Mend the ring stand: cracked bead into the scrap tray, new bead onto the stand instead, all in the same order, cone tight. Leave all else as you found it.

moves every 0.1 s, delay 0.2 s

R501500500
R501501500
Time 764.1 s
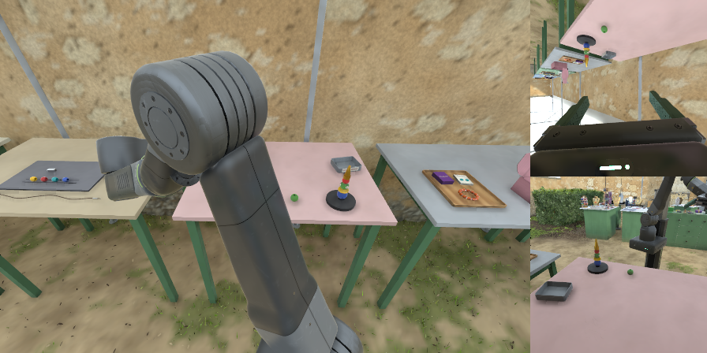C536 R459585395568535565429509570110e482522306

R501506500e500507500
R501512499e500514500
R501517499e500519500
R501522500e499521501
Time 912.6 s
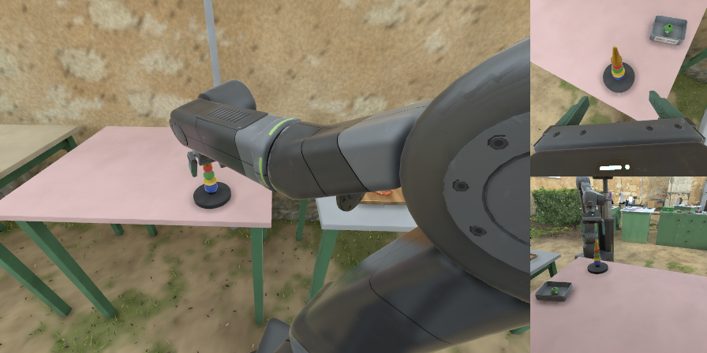C537 R468578374473584547587500550109e531506270

hold
hold
hold
hold
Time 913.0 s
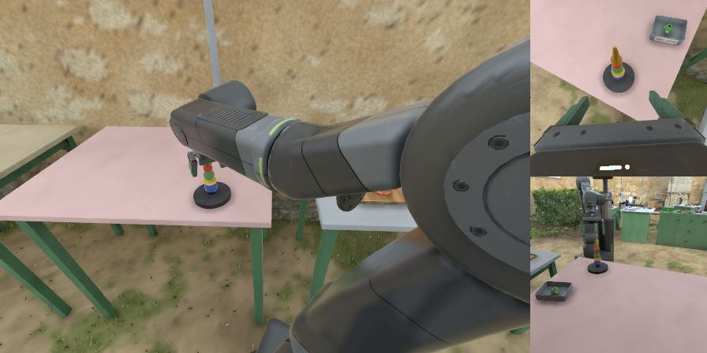C537 R468578374473584547587500550109e531506270

done
